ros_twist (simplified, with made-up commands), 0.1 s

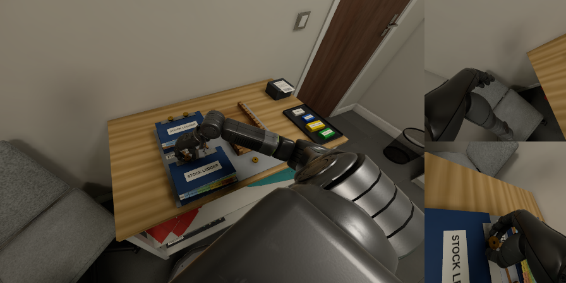R 426 -213 82, -1 -1 -100, 76 65 -1, 25, tips 15 27 124, 24 68 126, 6 67 124, -10 43 56, -22 42 51. L 525 173 441, 0 0 -100, -100 0 0, 96, tips 15 12 123, 21 -106 124, 4 -106 125, -13 -107 122, -28 -104 102. Base. Head -38 50. Camera 53 -49 662, 50 -40 -77, -62 -79 0

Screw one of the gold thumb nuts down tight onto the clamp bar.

right_twist: {linear: {x: -0.002, y: -0.005, z: 0.001}, angular: {x: 0.00, y: -0.01, z: 1.94}}
right_gripper: {position: 0.025}
right_thumb: {thumb_x: 0.000, thumb_y: 0.000, thumb_z: 0.000}
right_index: {index_x: 0.000, index_y: 0.000, index_z: 0.000}
right_middle: {middle_x: 0.000, middle_y: 0.000, middle_z: 0.000}
right_ring: {ring_x: 0.000, ring_y: 0.000, ring_z: 0.000}
right_little: {little_x: 0.000, little_y: 0.000, little_z: 0.000}
left_twist: {linear: {x: 0.000, y: 0.000, z: 0.000}, angular: {x: 0.00, y: 0.00, z: 0.00}}
left_gripper: {position: 0.096}
left_thumb: {thumb_x: 0.000, thumb_y: 0.000, thumb_z: 0.000}
left_index: {index_x: 0.000, index_y: 0.000, index_z: 0.000}
left_middle: {middle_x: 0.000, middle_y: 0.000, middle_z: 0.000}
left_ring: {ring_x: 0.000, ring_y: 0.000, ring_z: 0.000}
left_little: {little_x: 0.000, little_y: 0.000, little_z: 0.000}
cmd_vel: {linear: {x: 0.000, y: 0.000}, angular: {z: 0.00}}
head: {pan: 0.00, tilt: 0.00}
